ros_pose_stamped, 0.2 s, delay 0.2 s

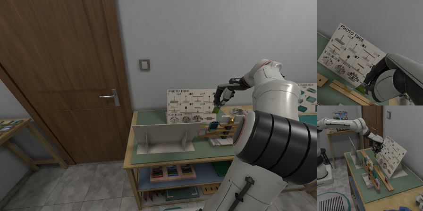R 585 -302 268, 3 9 -100, 100 -1 3, 0, tips 21 57 176, 33 75 178, 9 75 178, -15 61 80, -31 60 73. Base. Camera 30 147 636, 84 -8 -53, -9 -100 0
pose: {position: {x: 0.5845, y: -0.3017, z: 0.2675}, orientation: {x: -0.710, y: -0.703, z: -0.040, w: 0.021}}
gripper: {position: 0.0000}
thumb: {thumb_x: 0.0212, thumb_y: 0.0573, thumb_z: 0.1760}
index: {index_x: 0.0330, index_y: 0.0753, index_z: 0.1776}
middle: {middle_x: 0.0094, middle_y: 0.0746, middle_z: 0.1776}
ring: {ring_x: -0.0147, ring_y: 0.0605, ring_z: 0.0799}
little: {little_x: -0.0313, little_y: 0.0595, little_z: 0.0725}
base: {forward: 0.0000, left: 0.0000, turn_left: 0.000}

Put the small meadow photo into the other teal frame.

pose: {position: {x: 0.5547, y: -0.3792, z: 0.2901}, orientation: {x: -0.705, y: -0.705, z: -0.063, w: 0.038}}
thumb: {thumb_x: 0.0235, thumb_y: 0.0748, thumb_z: 0.1695}
index: {index_x: 0.0313, index_y: 0.0673, index_z: 0.1745}
middle: {middle_x: 0.0081, middle_y: 0.0665, middle_z: 0.1738}
ring: {ring_x: -0.0150, ring_y: 0.0610, ring_z: 0.0796}
little: {little_x: -0.0307, little_y: 0.0594, little_z: 0.0725}
